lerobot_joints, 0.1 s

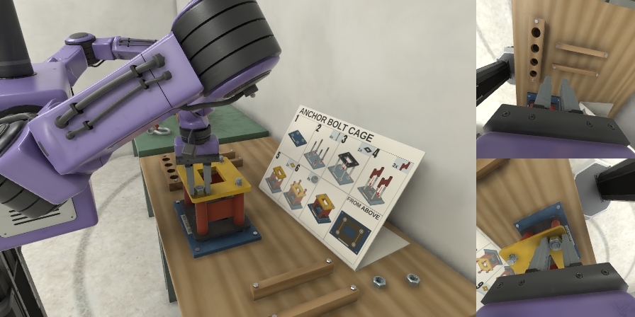R joints 127 30 59 127 90 76 170, 353 -70 162, 0 0 -100, -95 31 0, 26. L joints 127 67 58 112 -43 -106 -21, 460 306 212, 0 0 -100, 100 -9 0, 20. Torso joints 745. Base. Camera 145 -677 538, 41 80 -43, 89 -46 -1
{"right_j1.pos": 126.9, "right_j2.pos": 30.4, "right_j3.pos": 59.0, "right_j4.pos": 127.2, "right_j5.pos": 89.7, "right_j6.pos": 75.6, "right_j7.pos": 170.3, "right_grip.pos": 28, "left_j1.pos": 126.6, "left_j2.pos": 67.3, "left_j3.pos": 58.4, "left_j4.pos": 112.3, "left_j5.pos": -43.0, "left_j6.pos": -105.9, "left_j7.pos": -21.0, "left_grip.pos": 21, "t1.pos": 745.0, "forward.pos": 0.0, "left.pos": 0.0, "turn_left.pos": 0.0}

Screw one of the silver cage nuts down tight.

{"right_j1.pos": 127.0, "right_j2.pos": 30.4, "right_j3.pos": 59.2, "right_j4.pos": 127.1, "right_j5.pos": 89.9, "right_j6.pos": 76.0, "right_j7.pos": 147.0, "right_grip.pos": 44, "left_j1.pos": 126.6, "left_j2.pos": 67.3, "left_j3.pos": 58.4, "left_j4.pos": 112.3, "left_j5.pos": -43.0, "left_j6.pos": -105.9, "left_j7.pos": -21.0, "left_grip.pos": 21, "t1.pos": 745.2, "forward.pos": 0.0, "left.pos": 0.0, "turn_left.pos": 0.0}
